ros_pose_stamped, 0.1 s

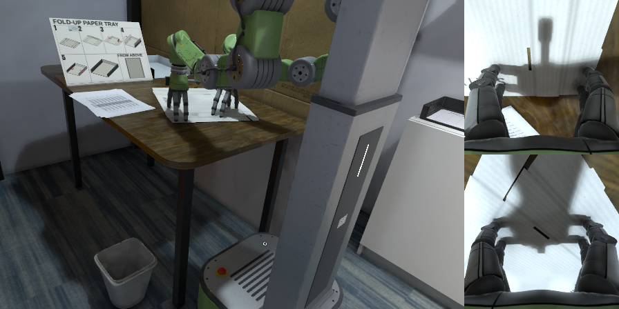R 466 -115 765, 1 0 -100, -36 93 0, 126, tips 18 -74 147, 18 74 146, -18 74 146, -18 -74 147. L 528 86 765, 0 0 -100, -92 40 0, 126, tips 18 73 146, 18 -75 147, -18 -74 147, -18 74 147. Base. Camera -431 777 1182, 61 -66 -44, -69 -72 12
right_pose: {position: {x: 0.4656, y: -0.1152, z: 0.7649}, orientation: {x: -0.185, y: 0.983, z: -0.001, w: 0.006}}
right_gripper: {position: 0.1261}
right_thumb: {thumb_x: 0.0182, thumb_y: -0.0745, thumb_z: 0.1465}
right_index: {index_x: 0.0184, index_y: 0.0739, index_z: 0.1460}
right_middle: {middle_x: -0.0184, middle_y: 0.0744, middle_z: 0.1465}
right_ring: {ring_x: -0.0184, ring_y: -0.0741, ring_z: 0.1467}
left_pose: {position: {x: 0.5276, y: 0.0860, z: 0.7650}, orientation: {x: -0.547, y: 0.837, z: 0.000, w: 0.002}}
left_gripper: {position: 0.1261}
left_thumb: {thumb_x: 0.0185, thumb_y: 0.0735, thumb_z: 0.1464}
left_index: {index_x: 0.0184, index_y: -0.0746, index_z: 0.1466}
left_middle: {middle_x: -0.0184, middle_y: -0.0742, middle_z: 0.1467}
left_ring: {ring_x: -0.0184, ring_y: 0.0739, ring_z: 0.1467}
base: {forward: 0.0000, left: 0.0000, turn_left: 0.000}

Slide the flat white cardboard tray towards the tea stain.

right_pose: {position: {x: 0.4390, y: -0.0949, z: 0.7604}, orientation: {x: -0.152, y: 0.988, z: 0.000, w: 0.001}}
right_thumb: {thumb_x: 0.0184, thumb_y: -0.0735, thumb_z: 0.1470}
right_index: {index_x: 0.0184, index_y: 0.0736, index_z: 0.1456}
right_middle: {middle_x: -0.0184, middle_y: 0.0745, middle_z: 0.1465}
right_ring: {ring_x: -0.0184, ring_y: -0.0725, ring_z: 0.1467}
left_pose: {position: {x: 0.5151, y: 0.1024, z: 0.7605}, orientation: {x: -0.518, y: 0.855, z: -0.001, w: 0.001}}
left_thumb: {thumb_x: 0.0175, thumb_y: 0.0735, thumb_z: 0.1474}
left_index: {index_x: 0.0184, index_y: -0.0729, index_z: 0.1474}
left_middle: {middle_x: -0.0184, middle_y: -0.0726, middle_z: 0.1474}
left_ring: {ring_x: -0.0184, ring_y: 0.0734, ring_z: 0.1464}
base: {forward: 0.0001, left: -0.0001, turn_left: 0.000}
